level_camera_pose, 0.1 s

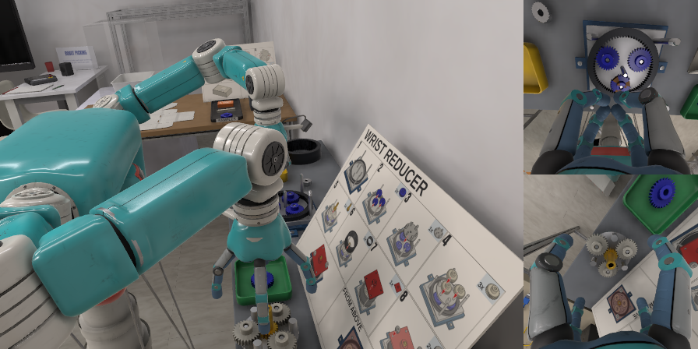R -27 397 446, 0 100 1, 100 0 0, 121, tips 0 -68 123, 67 0 123, 0 67 123, -67 0 124. L -8 403 845, 0 100 0, 81 0 -59, 11, tips 0 14 119, 10 0 118, 0 -10 118, -10 0 118. Base. Camera 510, -3 43 90, 100 8 0
R493599361500600501600500500121t500500500i500500500m500500500r500500500 L498601461500600500581500441011t500500500i500500500m500500500r500500500 B500500500

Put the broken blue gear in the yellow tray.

R493597361500600501595500468122i501500500 L497601456500600500578500437031t500508504i512500506m500488506r487500506
